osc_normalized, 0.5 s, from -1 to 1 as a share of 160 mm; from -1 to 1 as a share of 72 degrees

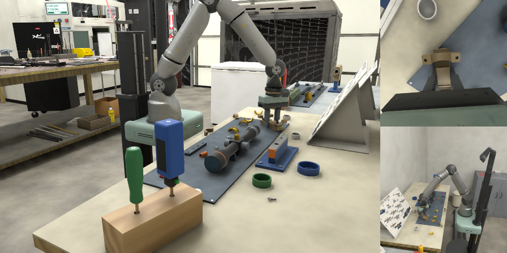R 469 145 16, 0 0 -100, -65 -76 0, 32. Base. Camera 791 -1048 378, -49 82 -30, 86 51 -2

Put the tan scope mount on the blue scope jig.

[0.023, -0.057, 0.167, 0.000, 0.000, 0.056, 1.00, 0.000, 0.000, 0.000]
